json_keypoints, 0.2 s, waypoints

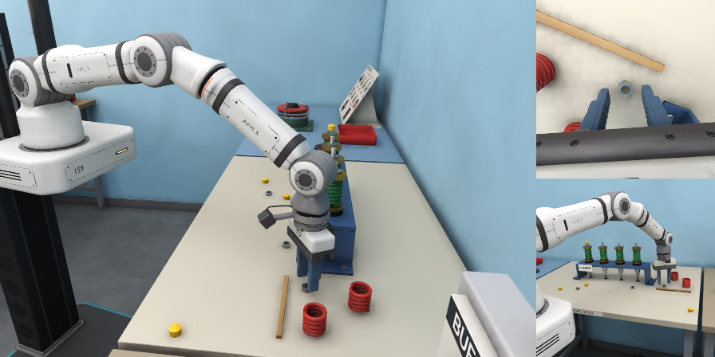R 777 -94 29, 0 0 -100, -66 75 0, 39. Base. Camera 928 -724 507, -32 87 -38, 94 35 1
{"arm": {"points": [777.0, -93.0, 149.3, 796.3, -115.8, 29.4, 757.4, -71.3, 29.2]}, "base": [0.0, 0.0, 0.000]}

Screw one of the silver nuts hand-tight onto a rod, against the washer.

{"arm": {"points": [776.8, -94.2, 141.9, 792.1, -112.6, 21.9, 760.8, -76.0, 22.0]}, "base": [-0.7, 0.0, 0.000]}
